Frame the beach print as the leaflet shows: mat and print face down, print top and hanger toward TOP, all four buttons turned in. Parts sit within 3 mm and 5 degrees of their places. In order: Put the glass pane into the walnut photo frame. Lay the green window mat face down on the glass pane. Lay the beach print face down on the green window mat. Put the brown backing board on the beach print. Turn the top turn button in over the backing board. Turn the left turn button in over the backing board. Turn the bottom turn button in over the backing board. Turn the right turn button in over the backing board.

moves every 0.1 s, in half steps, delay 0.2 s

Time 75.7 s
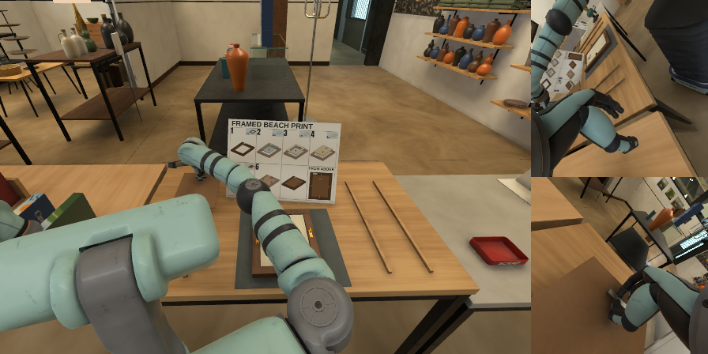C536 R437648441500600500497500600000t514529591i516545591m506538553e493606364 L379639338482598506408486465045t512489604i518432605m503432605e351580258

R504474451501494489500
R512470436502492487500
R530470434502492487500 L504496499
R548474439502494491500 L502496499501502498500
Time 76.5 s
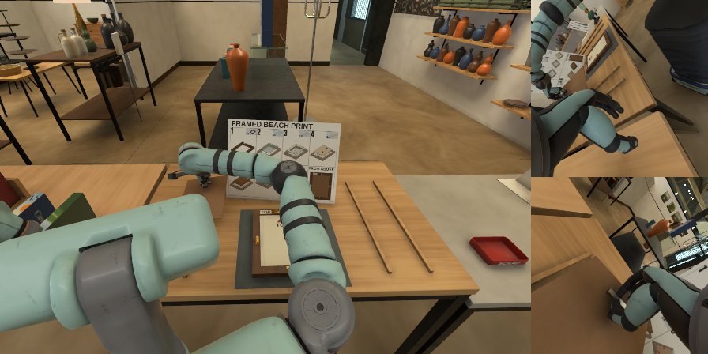C536 R451640419512599505489496599000t515529591i516545591m506538553e520593369 L379639338484598507407487465045t512489604i518432605m503432605e351581258

R590498466497500503500 L502496501
R592500466497500505500 L502496499502500499500
R590500466497500505500 L502496499501500498500
R590500466499502502500
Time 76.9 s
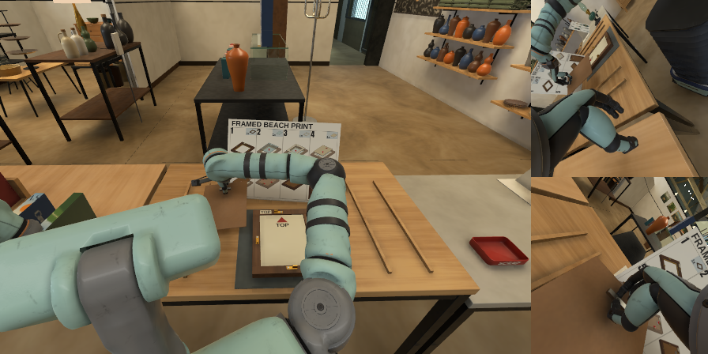C536 R470641412508600505488496599000t515529591i516545591m506538553e542592366 L380639338485599507407488465045t512489604i518432605m503432605e351581258

R591500468501502502500
R591502468503502503500
R590502466504502501500 L499496498501500498500
R590502466504502499500
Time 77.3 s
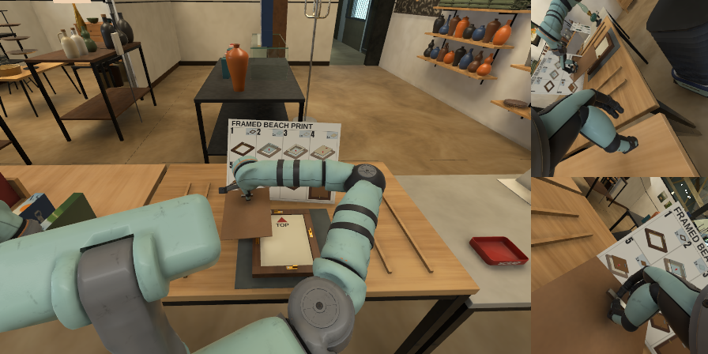C536 R489642404505600507489494599000t515529591i516545591m506538553e562592357 L380639339486599507407489465045t512489604i518432605m503432605e351581259

R586502468504504499500 L501496498
R582502469506506498500 L502496499499502498500
R567500473
R548500479501504498500
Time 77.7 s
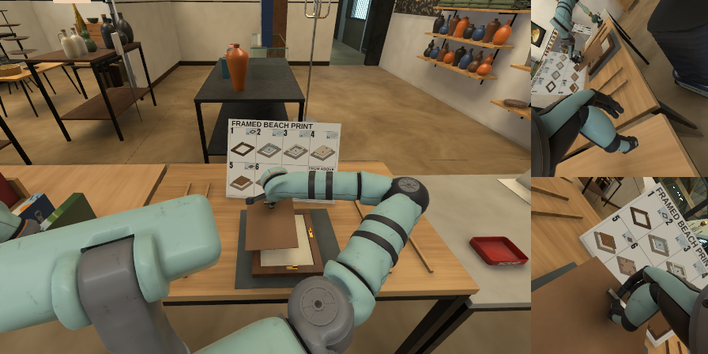C536 R508643398506599511492489599000t515529591i516545591m506538553e578591343 L380638339488599507406491466045t512489604i518432605m503432605e351582259

R530498489
R517496493500502500500
R507496496
hold
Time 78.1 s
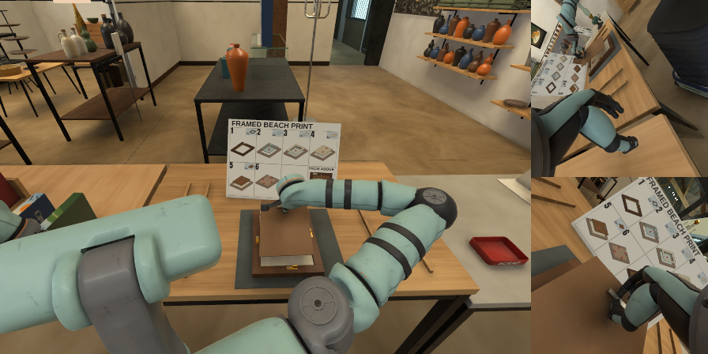C536 R515644395506599512493488599000t515529591i516545591m506538553e583591337 L380638339488599507406491466045t512489604i518432605m503432605e351582259

hold
hold
hold
L499496496
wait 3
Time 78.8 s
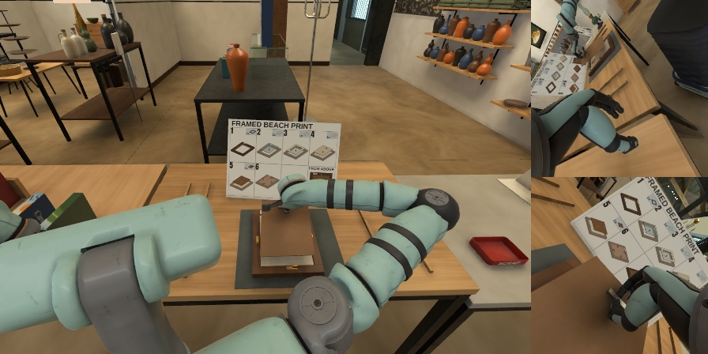C536 R515644395506599512494489599000t515529591i516545591m506538553e583591336 L380638339488599507406491466045t512489604i518432605m503432605e351582259

R499514496498496501500
R497530497494490500500
R497532497494492500500
R499526496496496501500
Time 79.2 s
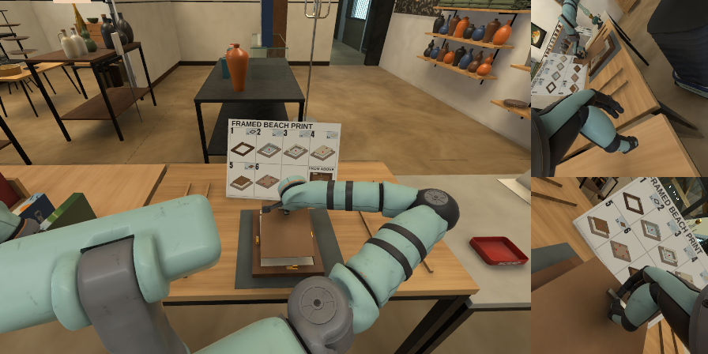C536 R515647394506599510490491599000t515529591i516545591m506538553e583591337 L380638339488599507406491466045t512489604i518432605m503432605e351582259

R497514497
R495506497
R493502498
R493500498501500502500t501519487i504483486m500500499
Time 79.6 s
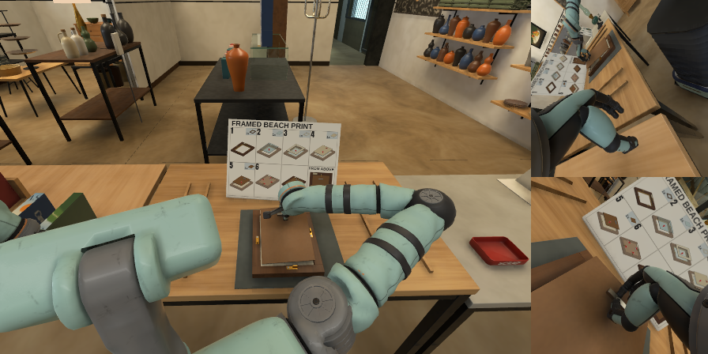C536 R514652394506599509488492599000t515529591i516545591m506538553e582592338 L380638339488599507406491466045t512489604i518432605m503432605e351582259

R497502497498500507500
R503506495497498511500
R507508496497500511500
R507508496497500511500
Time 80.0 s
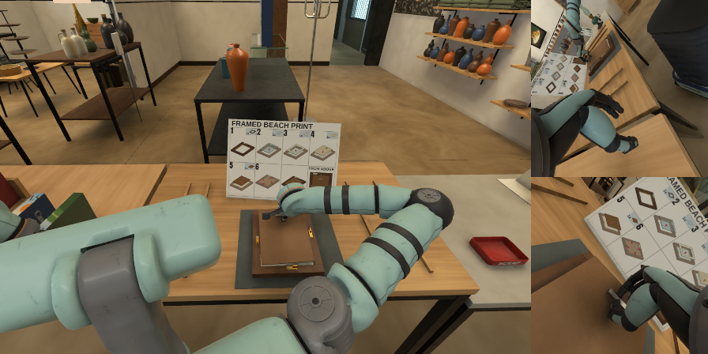C536 R513653394501600508488493599000t515529591i516545591m506538552e583592337 L380638339488599507406491466045t512489604i518432605m503432605e351582259

R503504495
R502502493496500501500
R502502493496500499500
R501504496496500499500
